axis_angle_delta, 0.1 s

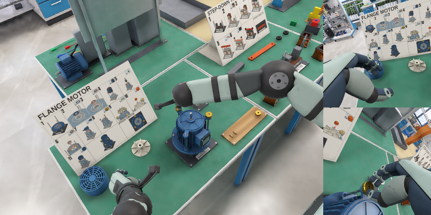R 631 -81 193, 2 0 -100, 78 -62 2, 13, tips 11 28 103, 20 53 104, 5 55 104, -9 33 53. L 502 226 229, 22 -46 -86, -90 -43 0, 38, tips 13 -14 104, 20 -65 106, 5 -65 106, -8 -34 56. Base. Camera 179 297 902, 53 -35 -77, -64 -76 -10

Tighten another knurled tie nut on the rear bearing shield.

right position: 0.0 0.1 -0.3; rotation: 0.19 0.81 0.55 0.4; gripper: 3.0; thumb: 0.3 -1.2 0.2; index: 0.0 0.7 0.1; middle: 0.0 0.4 0.1; ring: 0.0 0.0 0.2
left position: 0.0 0.0 0.0; gripper: 3.8; thumb: 0.0 0.0 0.0; index: 0.0 0.0 0.0; middle: 0.0 0.0 0.0; ring: 0.0 0.0 0.0
